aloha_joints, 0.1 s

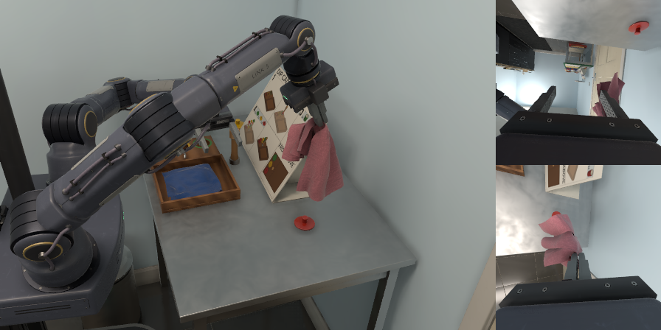R joints -7 46 41 45 -51 82 -76, 650 -67 403, 40 14 -91, 87 26 42, 2. L joints 72 82 96 111 -45 52 -52, 455 130 234, 22 -93 -31, 97 23 0, 85. Torso joints 575. Base. Camera 323 -946 900, 15 81 -56, 98 -17 2
[1.255, 1.430, 1.681, 1.934, -0.788, 0.899, -0.906, 0.77, -0.117, 0.809, 0.723, 0.784, -0.887, 1.436, -1.324, 0.02, 0.575, 0.000, 0.000, 0.000]

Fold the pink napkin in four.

[1.255, 1.429, 1.681, 1.934, -0.788, 0.899, -0.905, 0.77, -0.112, 0.745, 0.740, 0.791, -0.786, 1.611, -1.277, 0.04, 0.575, 0.000, 0.000, 0.000]
